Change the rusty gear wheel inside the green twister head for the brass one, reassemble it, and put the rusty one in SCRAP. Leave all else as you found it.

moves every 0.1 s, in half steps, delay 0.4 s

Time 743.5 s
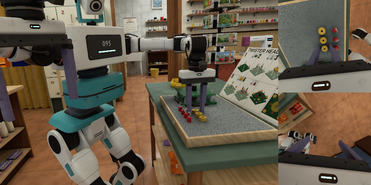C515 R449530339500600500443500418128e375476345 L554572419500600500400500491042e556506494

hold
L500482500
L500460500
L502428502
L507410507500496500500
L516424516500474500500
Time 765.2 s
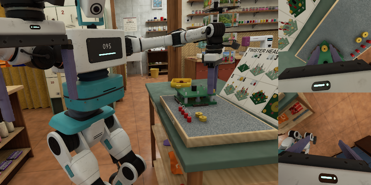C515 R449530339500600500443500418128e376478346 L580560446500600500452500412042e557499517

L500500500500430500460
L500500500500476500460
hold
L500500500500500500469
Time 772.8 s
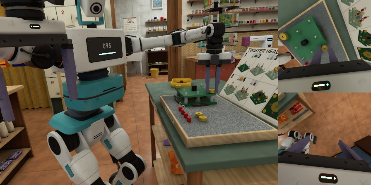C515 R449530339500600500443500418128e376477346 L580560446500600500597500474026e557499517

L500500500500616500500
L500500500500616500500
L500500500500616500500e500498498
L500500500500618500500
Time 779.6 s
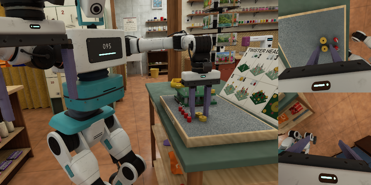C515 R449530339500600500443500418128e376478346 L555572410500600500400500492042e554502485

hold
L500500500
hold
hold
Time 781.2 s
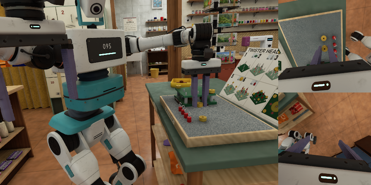C515 R449530339500600500443500418128e376478346 L555559410500600500400500491026e554496486

L527498577500392500500e507492576
L528500583500392500500e503488579
L528500585502392500500e499496579
L528500585502392500500e495502576
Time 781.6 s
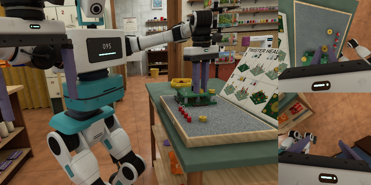C515 R449530339500600500443500418128e376478346 L558551419500600499409500459026e555492495

L528500583502392500500e491502575
L528500583502392500500e487502573
L528500583502392500500e484504570
L528500583500392500500e480504570
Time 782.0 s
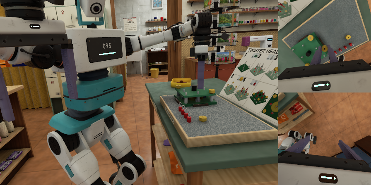C515 R449530339500600500443500418128e376478346 L565550438500600499477500403026e556491512

L529498581500392500500
L527500577502394502500
L524502568502404502500
L516512545502440500500
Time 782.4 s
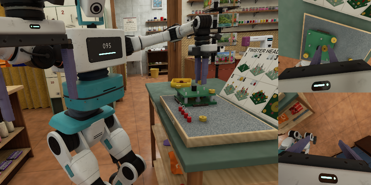C515 R449530339500600500443500418128e376478346 L571551456500600500556500417026e554492529

L507520523500478498500
L503516508
L502504502500500500500
hold
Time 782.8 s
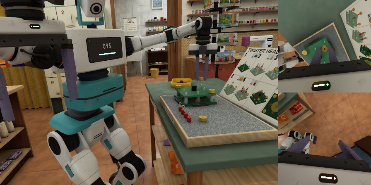C515 R449530339500600500443500418128e376478346 L577551473499600500598500480026e549494542

hold
L500508498500480500500
L500514498500462500500
L498518500500468500500
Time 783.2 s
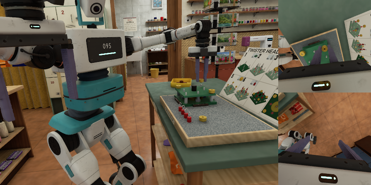C515 R449530339500600500443500418128e376478346 L578554476500600500600500490026e548495544

L498518500500484500500
L500516500500494500500
L500514500
L500510500
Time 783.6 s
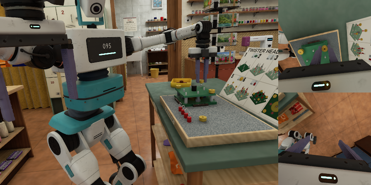C515 R449530339500600500443500418128e376477346 L578555476500600500600500505026e548496544

hold
hold
L500502500500550500500
L500502500500600500500e500498500
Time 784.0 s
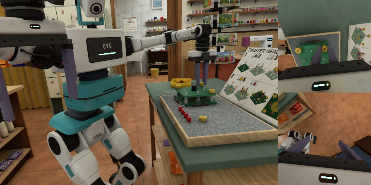C515 R449530339500600500443500418128e376477346 L578559476500600500599500512026e548497545

L500502500500618500500
L500502498500620500500
L500502498500620500500
L500502498500620500500e500496498
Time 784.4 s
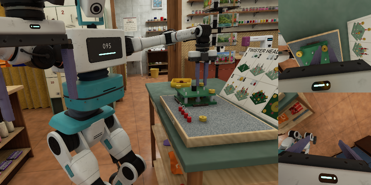C515 R449530339500600500443500418128e376477346 L578559476500600500600500498026e548497545

L500502500500620500500
L498502500500618500500
L498502500500618500500
L498502500500620500500
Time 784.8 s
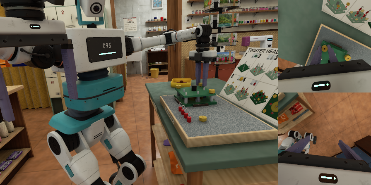C515 R449530339500600500443500418128e376477346 L578559476500600500561500421026e548497544

L498502500500620500500
L498502500500618500500e500500500
L498502500500618500500
L498502500500620500500
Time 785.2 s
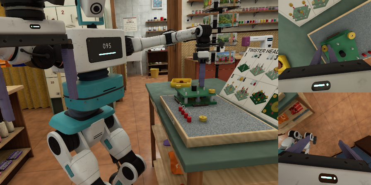C515 R449530339500600500443500418128e376477346 L578559476500600500476500403026e548497544

L498502500500620500500
L498502500500618500500e500496498
L498502500500618500500
L498502502500618500500
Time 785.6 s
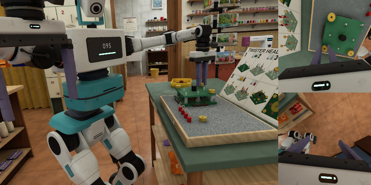C515 R449530339500600500443500418128e376477346 L578559475500600500405500469026e548498544

L498502502500620500500
L500502502500620500500
L500502502500618500500e500496498
L500502500500618500500
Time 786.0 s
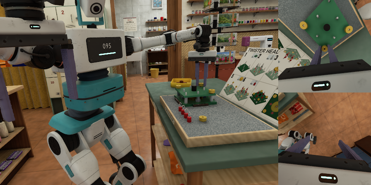C515 R449530339500600500443500418128e376478346 L578559475500600500417500555026e548498544

L500502500500618500500
L500502500500618500500
L500502500500620500500
L500502500500612500500
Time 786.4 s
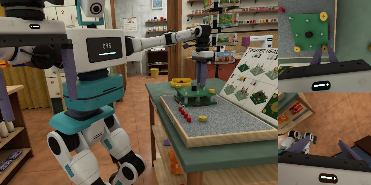C515 R449530339500600500443500418128e376477346 L578559476500600500491500600026e548499544

L500502500500568500500
L500502500500524500500
hold
hold
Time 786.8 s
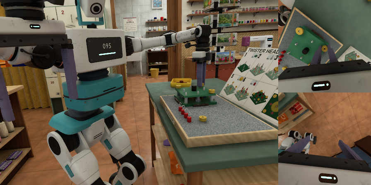C515 R449530339500600500443500418128e376477346 L578559476500600500572500569026e548499545

L500502500500498500516
hold
hold
hold
L500500500500492500500
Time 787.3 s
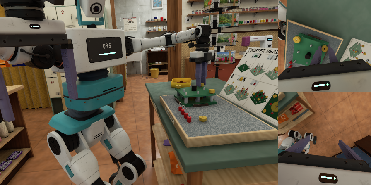C515 R449530339500600500443500418128e376477346 L578559476500600500585500553026e548500545

L500500498500450500500e500492498
L502500498500404500500
L502498498500384500500
L500500500500382500500
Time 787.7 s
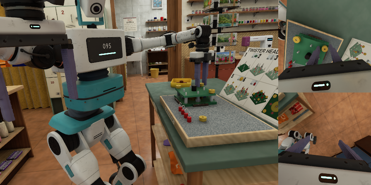C515 R449530339500600500443500418128e376477346 L578559476500600500584500554042e548500545

L500500500500382500500
L500500500500382500500e500494498
L500500500500382500500
L500498500500380500500
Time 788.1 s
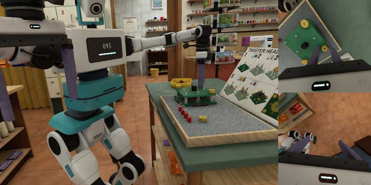C515 R449530339500600500443500418128e376477346 L578559476500600500530500595042e548499544

L500500500500380500500
L500500500500382500500e497492504
L498500500500382500500
L498498500500382500500
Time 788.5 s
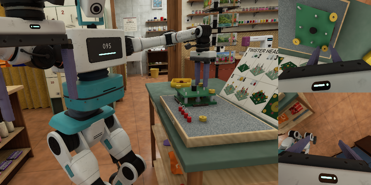C515 R449530339500600500443500418128e376477346 L578559475500600500444500583042e548499544

L500500500500382500500
L502500500500380498500
L500500500500380498500
L500500500500382500500e497492504
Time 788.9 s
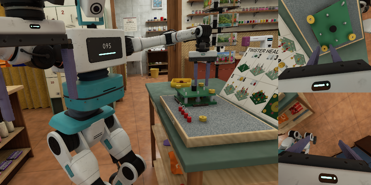C515 R449530339500600500443500418128e376477346 L578559476500600500402500519042e548498544

L500500500500382500500
L500500500500382500500
L500500500500382500500
L500500500500382500500
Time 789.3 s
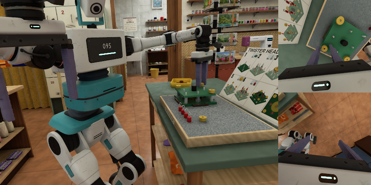C515 R449530339500600500443500418128e376477346 L578559476500600500432500427042e548498544

L500500500500382500500
L500500500500388500460e498490502
L500500500500430500460
L500498500500476500460
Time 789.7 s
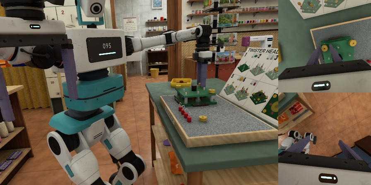C515 R449530339500600500443500418128e376477346 L578559476500600500515500401042e548497544

L500500500500498500467
hold
hold
L500500500500508500500
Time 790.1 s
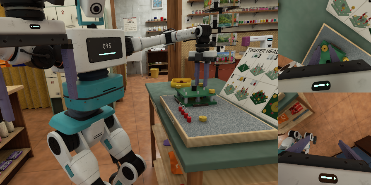C515 R449530339500600500443500418128e376478346 L578559476500600500572500430026e548496545

L500500500500550500500
L500500500500594500500
L500500500500614500500
L500500500500618500500
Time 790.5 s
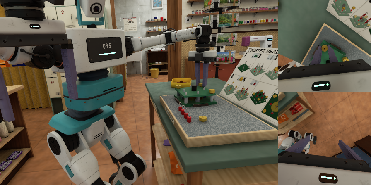C515 R449530339500600500443500418128e376477346 L578559476500600500571500429025e548496545

L500500500500620500500
L500500500500620500500e500498500
L500500500500618500500
L500500500500618500500
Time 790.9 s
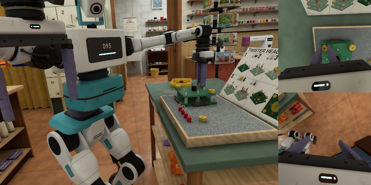C515 R449530339500600500443500418128e376477346 L578559476500600500509500400025e548497544

L500500500500618500500
L500500500500620500500
L500500500500620500500e500500500
L500500500500618500500
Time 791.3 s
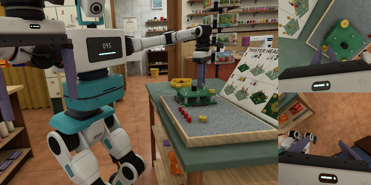C515 R449530339500600500443500418128e376477346 L578559476500600500428500431025e548498544

L500500500500618500500
L500500500500618502500e500500500
L498500500500620502500
L498500500500620500500
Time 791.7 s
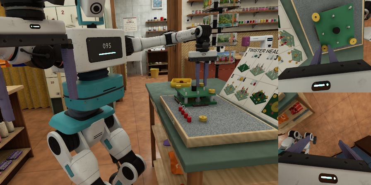C515 R449530339500600500443500418128e376477346 L578559476500600500401500514025e548498544

L498500500500618500500
L498500500500618502500e500494498
L498500500500620500500
L498500500500620500500
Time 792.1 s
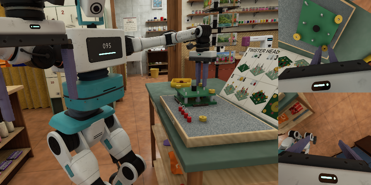C515 R449530339500600500443500418128e376477346 L578559476500600500449500586025e548499544

L498500500500618502500
L498500500500610500500
L498500500500570500500
hold
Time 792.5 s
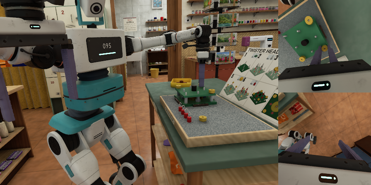C515 R449530339500600500443500418128e376477346 L578559476501600500536500593025e548499544

hold
hold
L500500500500500500517
hold
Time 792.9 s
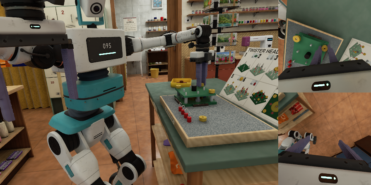C515 R449530339500600500443500418128e376477346 L578559476500600500584500554025e548500544

hold
hold
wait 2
L500500500500472500500
L500500500500424500500e500494498
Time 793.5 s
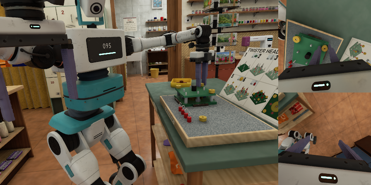C515 R449530339500600500443500418128e376477346 L578559476500600500585500553041e548500544

L500500500500392500500
L500500500500384500500
L500500500500382502500
L500500500500380502500e500494498
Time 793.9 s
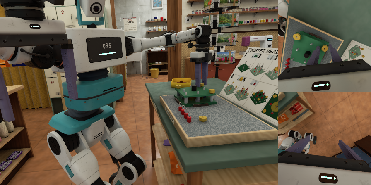C515 R449530339500600500443500418128e376477346 L578559476500600500575500566042e548500544

L500500500500382500500
L500498500500382500500
L500500500500382500500
L500500500500380500500
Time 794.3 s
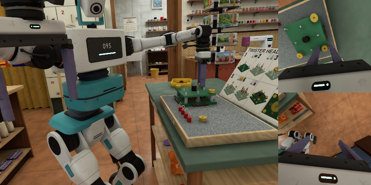C515 R449530339500600500443500418128e376477346 L578559476500600500497500600042e548499544

L498500500500380500500e497492504
L498500500500382500500
L500500500500382500500
L502502500500382500500
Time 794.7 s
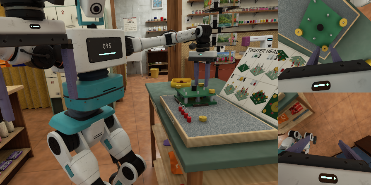C515 R449530339500600500443500418128e376477346 L578559476500600500420500560042e548499544

L502500500500382500500
L500500500500382500500
L500500500500380500500e497494504
L500500500500380500500
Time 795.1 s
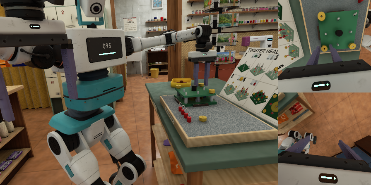C515 R449530339500600500443500418128e376477346 L578559476500600500403500474042e548498544

L500498500500382500500
L500500502502382500500
L500500500502382500500
L500500498500382500500e500494498
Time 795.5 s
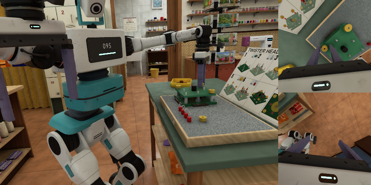C515 R449530339500600500443500418128e376477346 L578559476500600500460499408042e548498544

L500500500500408500460
L500500500500456500460
L500500500500488500460
L500500500500500500468
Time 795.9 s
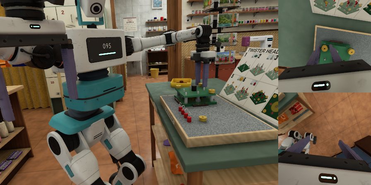C515 R449530339500600500443500418128e376477346 L578559476500600500547500412042e548498544

hold
hold
L500500500500526500500
L500500500500574500500
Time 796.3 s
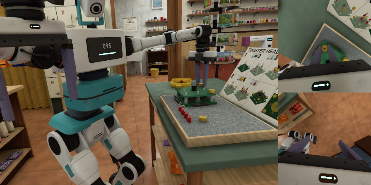C515 R449530339500600500443500418128e376477346 L578559476500600500572500430026e548497544

L500500500500608500500
L500500500500618500500e500498500
L500500500500618500500
L500500500500618500500
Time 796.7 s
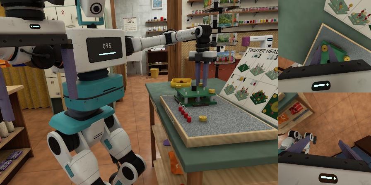C515 R449530339500600500443500418128e376477346 L578559476500600500566500425026e548497544

L500500500500620500500
L500500500500620500500
L500500500500618500500e497496504
L500500500500618500500
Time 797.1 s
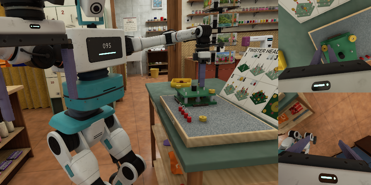C515 R449530339500600500443500418128e376477346 L578559476500600500476500403026e548497544

L500500500500620500500
L500500500500620500500
L500500500500618500500
L500500500500618500500e500498500
